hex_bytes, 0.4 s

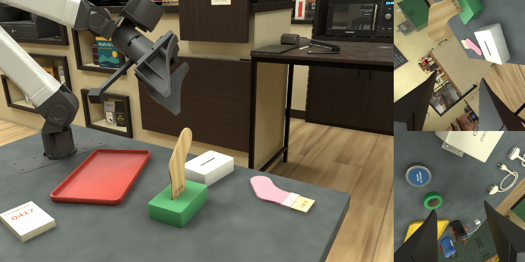R -537 185 85, 39 86 -34, 92 -37 14, 75. L -56 181 627, 69 43 -58, 17 68 71, 68. Camera 318, -1 36 93, 100 3 0

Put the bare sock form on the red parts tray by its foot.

800800800800800800000A7B5A0965B2A77B8BB17E
